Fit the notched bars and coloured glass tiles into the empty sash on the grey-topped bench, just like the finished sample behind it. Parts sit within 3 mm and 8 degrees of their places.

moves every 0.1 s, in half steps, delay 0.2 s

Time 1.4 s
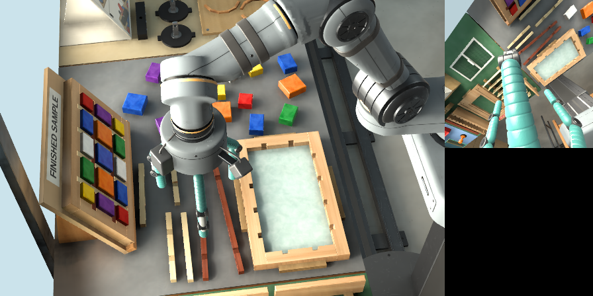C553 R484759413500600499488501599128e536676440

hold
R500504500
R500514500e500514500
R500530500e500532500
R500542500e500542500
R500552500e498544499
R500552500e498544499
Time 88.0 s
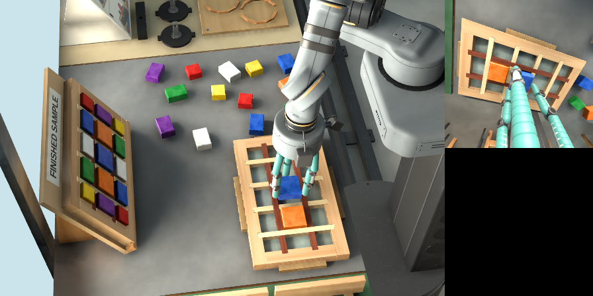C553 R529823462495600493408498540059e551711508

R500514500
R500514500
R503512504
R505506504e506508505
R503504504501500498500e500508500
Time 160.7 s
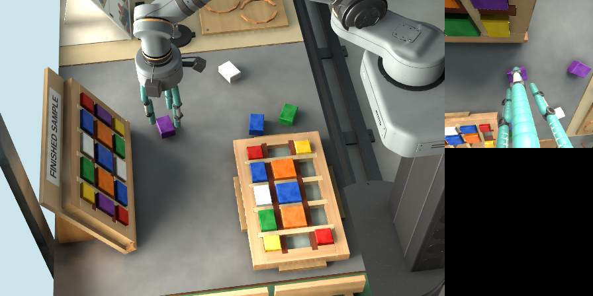C553 R459826515500600500424500565053e511729531

R503530499
R501520498
hold
R502504501
hold
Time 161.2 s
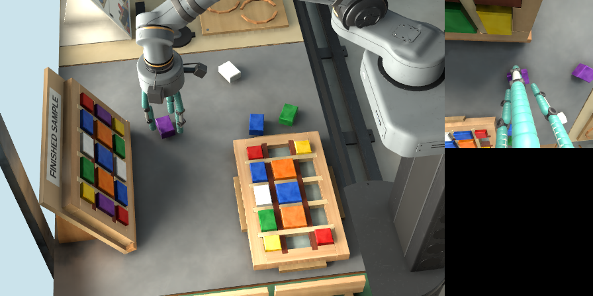C553 R459831515500600500422500563060e510732530

R500500500
R498500499500500500482
hold
R500500500
hold
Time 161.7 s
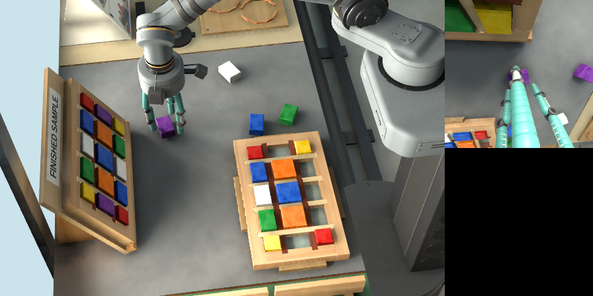C553 R460832515500600500422500563060e510732530

hold
hold
R500496500500500500493
R500482500500500500504
R504464497
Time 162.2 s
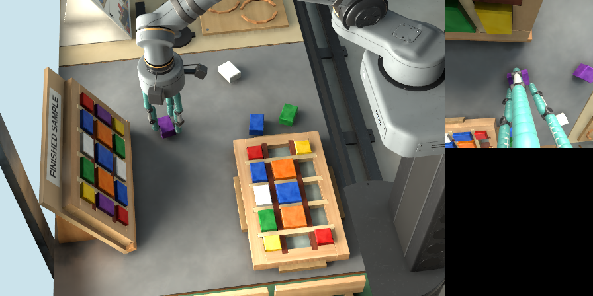C553 R460832515500600500422500563048e510732530

R519448478500494500500
R539440454501486498500
R563454428501474498500
R578476411500466496500e545474461
R586492403501458494500
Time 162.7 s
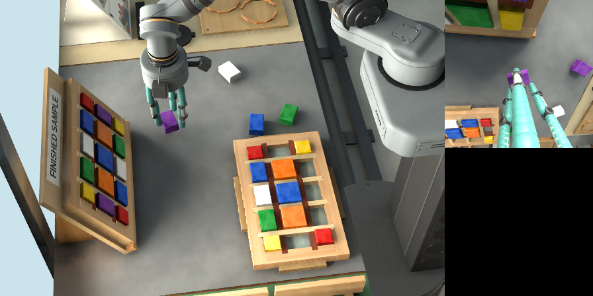C553 R462824512500600500420500561048e515725529

R585498405501452494500
R586500401501448494500
R586500401501448494500
R586500403501446494500
R585500405501444494500
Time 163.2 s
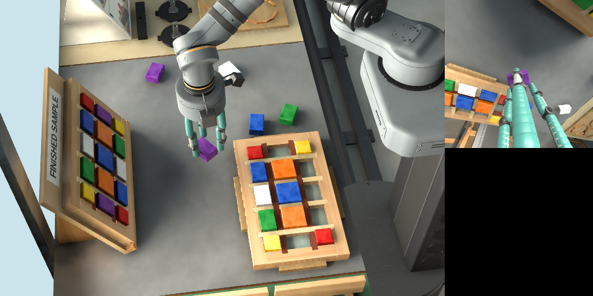C553 R486819486503600501403503523048e526719516

R586500403501444494500
R584500402502448496500
R584500402502452496500
R583500404502454496500e532514431
R579502409501460498500e532520431
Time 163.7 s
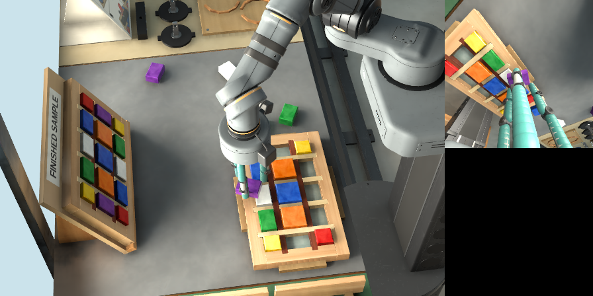C553 R509819460505600506404507473048e535718499

R572506419501468498500
R556508438501478498500
R535510459500488500500
R516512481498496499500
R506510492
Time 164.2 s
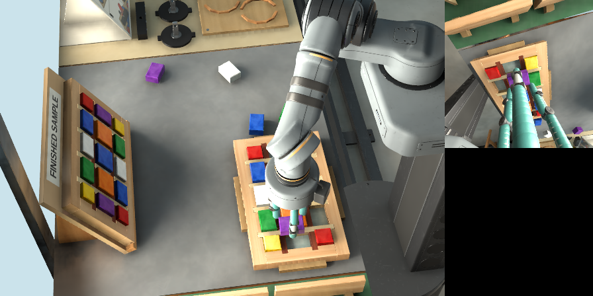C553 R529820437505599510419510443048e543722481

hold
hold
hold
R502508501500498500500
R504514502500496500500
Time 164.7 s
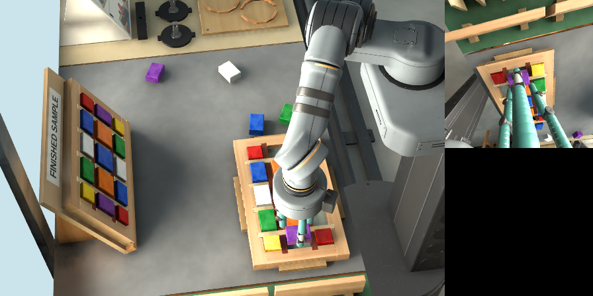C553 R532822435505599509420509441048e544724479

R502516501
R500512500
R497508496
R495506496497500501500
R498508499492500503500
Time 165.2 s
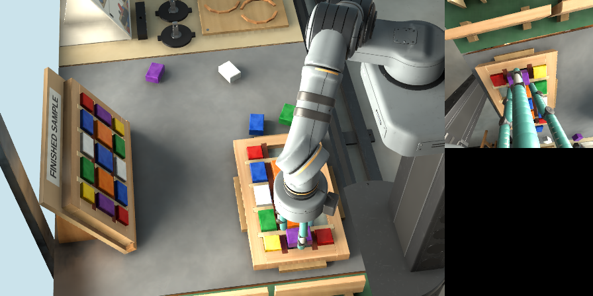C553 R532826435505599509421509440048e544725478

R503508504488500506500
R505508504488500507500
R505510503488500506500
R502512501
R500510500
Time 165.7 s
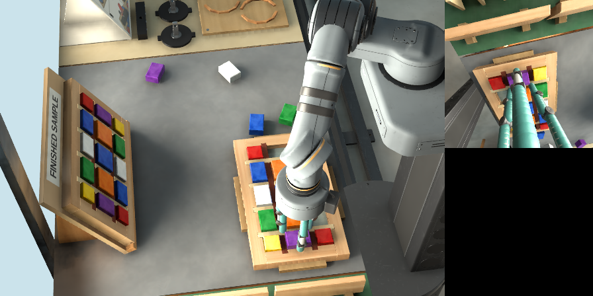C553 R532828435501600502421502439048e546724482

R500506500
R500502500
hold
hold
R500502500500500500510
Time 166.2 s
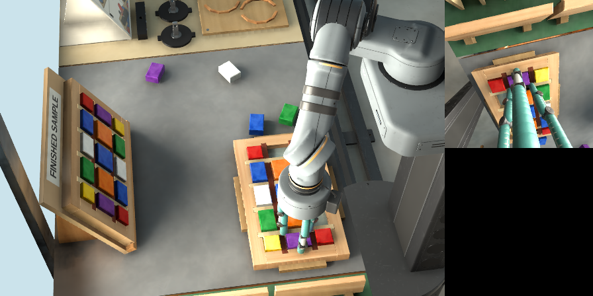C553 R532830435500600499421500439048e547724483

R500502500500500500505
hold
hold
R499492502
R498478504
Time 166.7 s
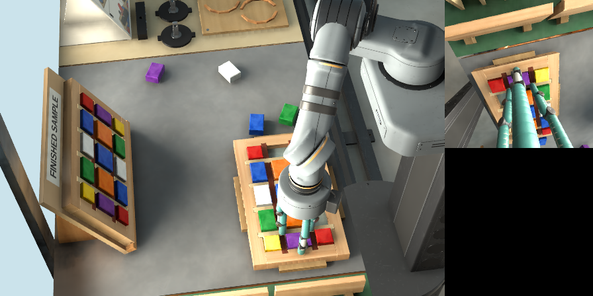C553 R532830435500600499421499439054e546725483

R486468520
R467470551
R450478578
R439486595500498500500
R436494603
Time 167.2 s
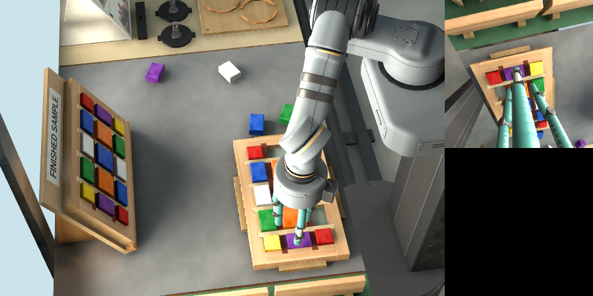C553 R529825440500600499421499439054e546720489

R435498604503498499500
R433500603503498499500e475494563
R433500603502496501500e478500565
R435500604
R435500604500498500500
